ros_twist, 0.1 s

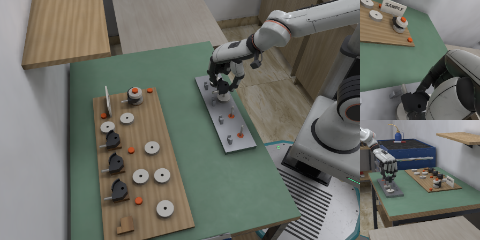R 151 -416 95, 0 0 -100, 6 -100 0, 24, tips 20 35 176, 21 96 178, 10 64 89, -15 61 79, -31 59 72. Base. Camera 889 -112 827, -53 -36 -77, -55 84 -1

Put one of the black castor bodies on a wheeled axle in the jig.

twist: {linear: {x: 0.002, y: 0.001, z: -0.014}, angular: {x: 0.00, y: 0.00, z: 0.00}}
gripper: {position: 0.009}
thumb: {thumb_x: 0.000, thumb_y: 0.000, thumb_z: 0.000}
index: {index_x: 0.000, index_y: 0.000, index_z: 0.000}
middle: {middle_x: 0.000, middle_y: 0.000, middle_z: 0.000}
ring: {ring_x: 0.000, ring_y: 0.000, ring_z: 0.000}
little: {little_x: 0.000, little_y: 0.000, little_z: 0.000}
cmd_vel: {linear: {x: 0.000, y: 0.000}, angular: {z: 0.00}}
